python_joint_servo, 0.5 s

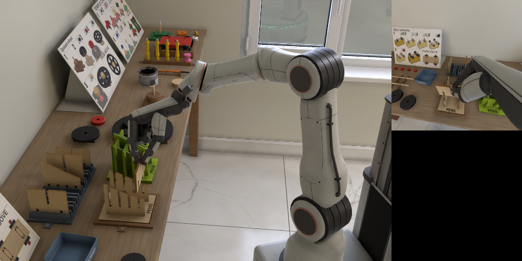R joints 66 6 112 39 70 -75, 448 -347 177, 30 47 -83, 87 -49 4, 0, tips 21 56 176, 23 76 178, 9 64 89, -14 61 80, -31 59 73. Torso joints 394. Base. Camera 635 891 1023, -23 -82 -52, -96 26 1
arm.servo_j([1.150, 0.101, 1.948, 0.673, 1.221, -1.306])
arm.gripper.move(0.000)
arm.move_thumb(0.021, 0.056, 0.176)
arm.move_index(0.023, 0.076, 0.178)
arm.move_middle(0.009, 0.064, 0.089)
arm.move_ring(-0.014, 0.061, 0.080)
arm.move_little(-0.031, 0.059, 0.073)
torso.move(0.394)
base.move(0.000, 0.000, 0.000)

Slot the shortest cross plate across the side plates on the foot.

arm.servo_j([1.160, 0.142, 1.958, 0.681, 1.238, -1.368])
arm.move_thumb(0.026, 0.086, 0.162)
arm.move_index(0.029, 0.046, 0.163)
arm.move_middle(0.009, 0.063, 0.089)
arm.move_ring(-0.014, 0.061, 0.079)
arm.move_little(-0.030, 0.059, 0.073)
